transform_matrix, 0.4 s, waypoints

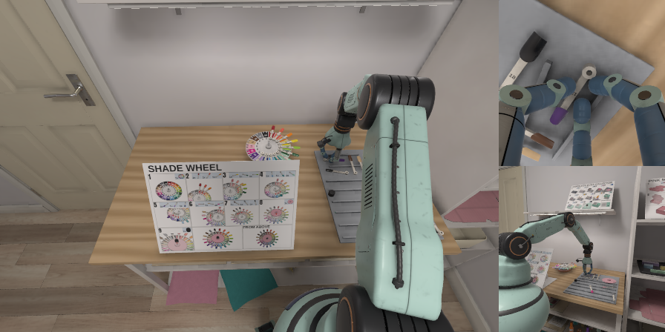R 519 -331 24, -3 2 -100, 94 -33 -4, 16, tips 0 -15 146, 14 8 147, -14 8 146. Base. Camera 41 185 741, 59 -20 -78, -33 -95 0
matrix: 0.331 0.943 -0.033 0.519 0.944 -0.331 0.018 -0.331 0.006 -0.037 -0.999 0.024; gripper: 0.016; thumb: 0.000 -0.015 0.146; index: 0.014 0.008 0.147; middle: -0.014 0.008 0.146
base: 0.000 0.000 0.000

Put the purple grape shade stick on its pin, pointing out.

gripper: 0.002; thumb: 0.000 -0.009 0.147; index: 0.006 0.004 0.147; middle: -0.007 0.004 0.147
